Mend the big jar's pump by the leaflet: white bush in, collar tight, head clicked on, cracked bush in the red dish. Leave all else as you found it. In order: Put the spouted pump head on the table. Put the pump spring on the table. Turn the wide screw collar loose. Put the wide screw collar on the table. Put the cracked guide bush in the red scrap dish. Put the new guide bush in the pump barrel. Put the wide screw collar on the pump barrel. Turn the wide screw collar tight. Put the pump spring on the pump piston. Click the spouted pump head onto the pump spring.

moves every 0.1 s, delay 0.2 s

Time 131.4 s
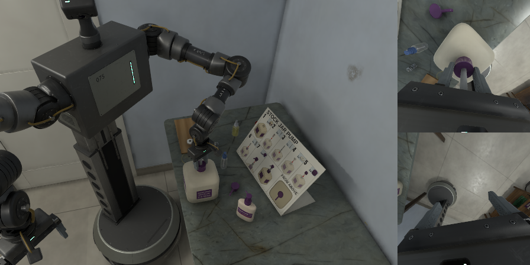C545 R404684320500600500445500417110e347598337 L503752446500600500424500435043e538660490

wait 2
L500495500500503500500e501490498
L500488500500507500500e502482497
L500478500500509500500e503470496
L499472500500509500500e502468496
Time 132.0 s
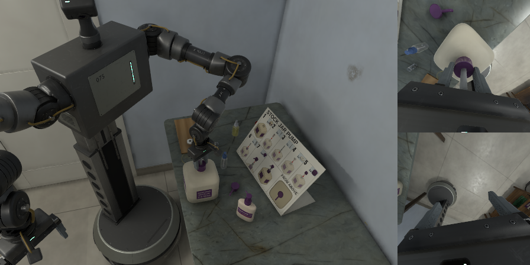C545 R404684320500600500445500417110e347598337 L503751446500600500424500435043e538659489

L500464500500509500500
L500460500500509500500e501461500
L500457501500509501500e499455501
L500458497500509501500e496455498
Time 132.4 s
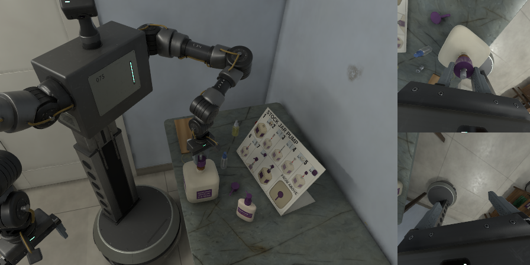C545 R404684320500600500445500417110e347598337 L503741446500600500416500445043e539647488

L500465483501505500500
L500476466501501500500
L499500454500498500500
L499520450500497500500
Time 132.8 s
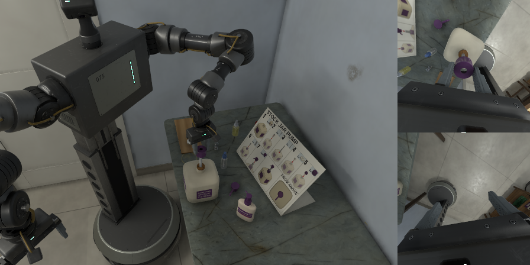C545 R404684320500600500445500417110e347598337 L503725444500600500411500454043e538631487

L499537452500494500500
L500544457499491500500
L500550462499489499500
L500552467499488499500
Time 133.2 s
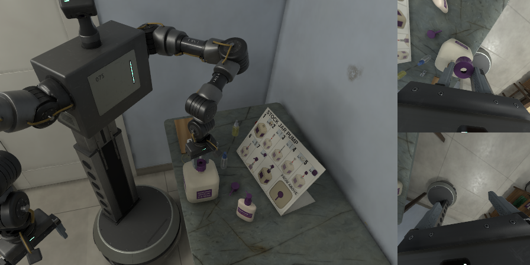C545 R404684320500600500445500417110e347598337 L503730426499600501413500451043e531635473

L500555471499488499500
L500557474499488499500
L500559479499488499500e475553485
L500561484499488499500e474555491
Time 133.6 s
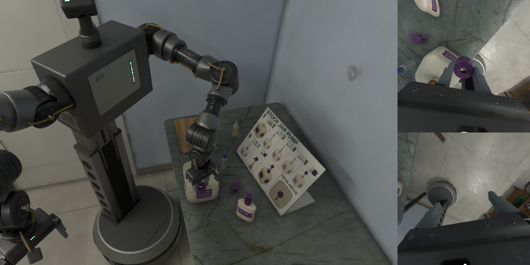C545 R404684320500600500445500417110e347598337 L503749413499600501421500438043e523652462

L500562490499488500500e472558495
L501561495499489499500e469553496
L501553499500493499500e470543496
L500542501500497499500e474530496
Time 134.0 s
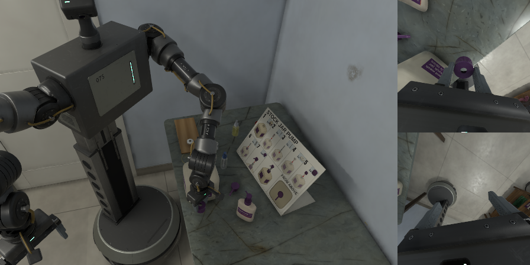C545 R404684320500600500445500417110e347598337 L503772405499600500432500427043e512672457

L500529500
L500520501
L500512501
L500506501499500500521
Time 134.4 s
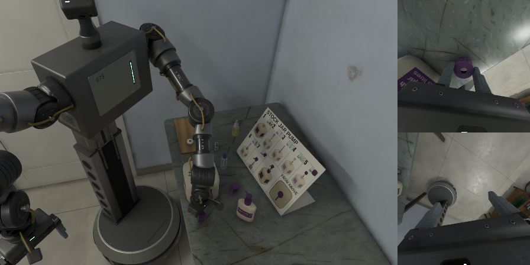C545 R404684320500600500445500417110e347598337 L503789405499600501437500423043e502685455

hold
L500501500500500500500
hold
hold
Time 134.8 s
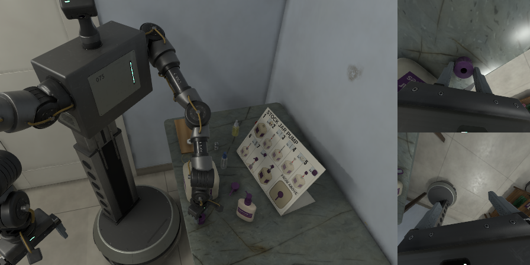C545 R404684320500600500445500417110e347598337 L503792405500600500437500423053e500687455

hold
hold
L501500501
hold
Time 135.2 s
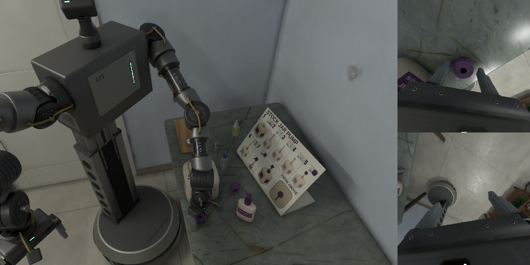C545 R404684320500600500445500417110e347598337 L503792405500600500437500423064e499687455

hold
L500496500
L500492500
L500487500
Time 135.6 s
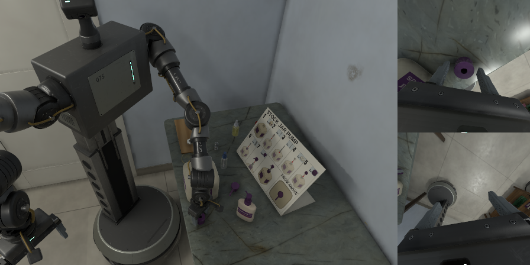C545 R404684320500600500445500417110e347598337 L503792405500600500437500423064e499687455

L500482501500501500494
L500469503500506500500
L500455506500512500500e533468510
L501447512500517500500e537462513
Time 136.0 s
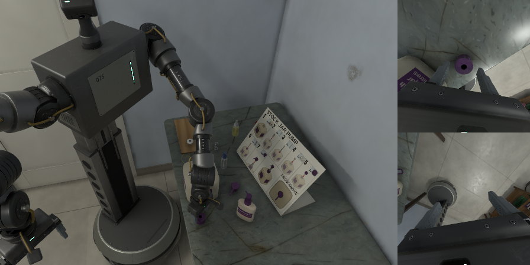C545 R404684320500600500445500417110e347598337 L503787405500600500436500423064e503684456

L501446518500518500500e536461516
L500448523500518501500e534462519
L500450526501517501500e530464520
L500452529501517501500e527466521
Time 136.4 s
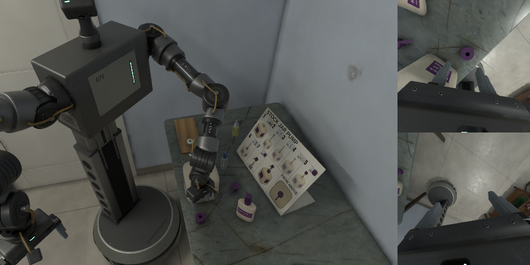C545 R404684320500600500445500417110e347598337 L503767410501600499421500438058e516672461

L500453531501517500500e524459520
L500455534501518500500e522455521
L500457537501518500500e520457523
L500460540501518501500e519458527
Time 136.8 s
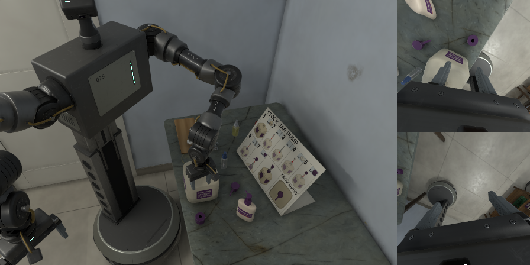C545 R404684320500600500445500417110e347598337 L503748421501600499409500458058e527657469

L501464542501517501500e516457528
L501471540501515501500e512465526
L500480536501513501500
L499489527501509501500
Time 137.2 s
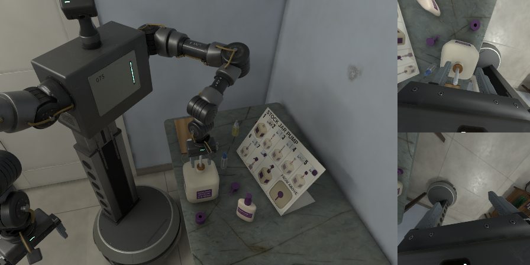C545 R404684320500600500445500417110e347598337 L503733436501600499402500480058e535640479

L500495519501506500500
L500498510
L500499505
L500500502
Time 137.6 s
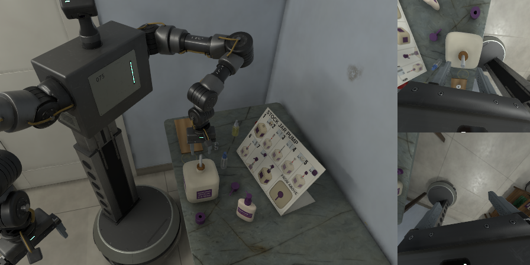C545 R404684320500600500445500417110e347598337 L503729446500600500400500491058e538634487

L500500501
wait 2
L500511500499501501500
L500525500
L500542500
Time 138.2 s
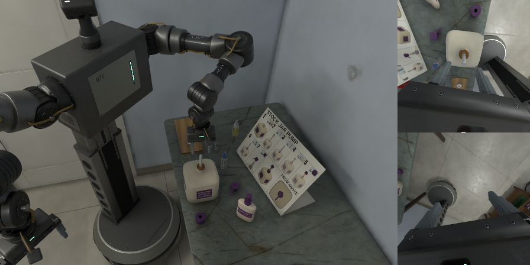C545 R404684320500600500445500417110e347598337 L503729446500600500400500491058e538634488

L500550500e497537493
L500549500e496536494
L500539500
L499525500
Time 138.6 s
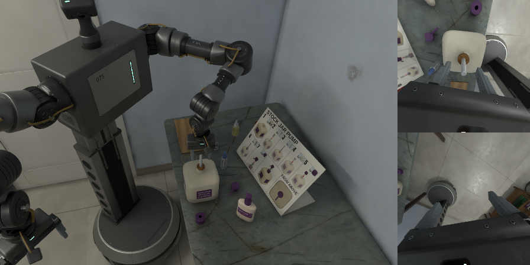C545 R404684320500600500445500417110e347598337 L503743446499600500400499492058e538645487

L499514501500500499466
L500506501
L500503500
hold
